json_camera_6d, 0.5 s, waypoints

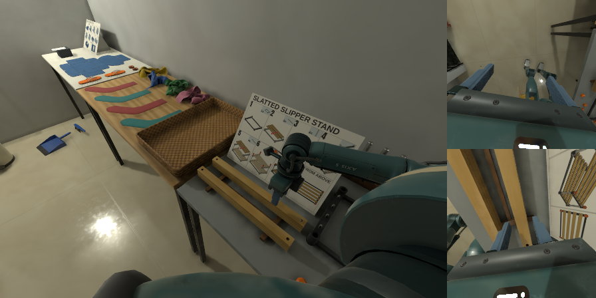R 182 153 614, -1 74 67, 70 -48 54, 46. L -447 119 261, 0 74 67, 90 -29 32, 110. Base. Camera 1416, 0 -74 -67
{"right": {"position": [0.182, 0.153, 0.614], "rotation": [-0.717, -0.469, 0.516, 0.697, -0.476, 0.536], "gripper": 0.046}, "left": {"position": [-0.447, 0.119, 0.261], "rotation": [-0.431, -0.606, 0.669, 0.902, -0.290, 0.319], "gripper": 0.110}, "base": [0.000, 0.000, 0.000]}

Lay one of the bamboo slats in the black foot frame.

{"right": {"position": [0.179, 0.176, 0.636], "rotation": [-0.710, -0.474, 0.521, 0.704, -0.472, 0.531], "gripper": 0.046}, "left": {"position": [-0.447, 0.119, 0.261], "rotation": [-0.431, -0.606, 0.669, 0.902, -0.290, 0.319], "gripper": 0.110}, "base": [0.000, 0.000, 0.000]}
